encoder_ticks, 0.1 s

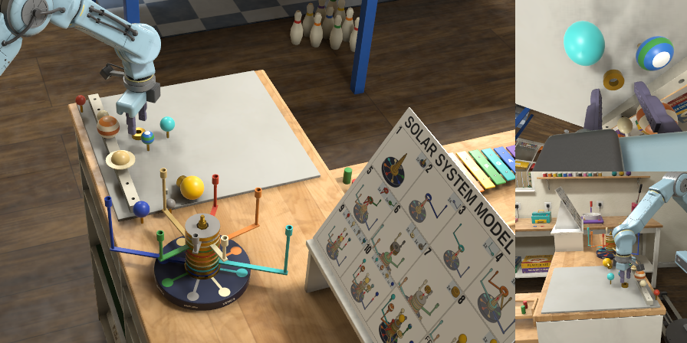R joints -33 50 -6 84 -7 54 50, 581 290 50, 0 0 -100, -64 -77 0, 44. Torso joints 494. Base. Camera 239 -1226 1236, 29 70 -66, 94 -35 4
1674,2618,1975,3002,1965,2664,2613,44,494,0,0,2048

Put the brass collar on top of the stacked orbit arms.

1675,2635,1977,3013,1978,2627,2623,44,494,0,0,2048
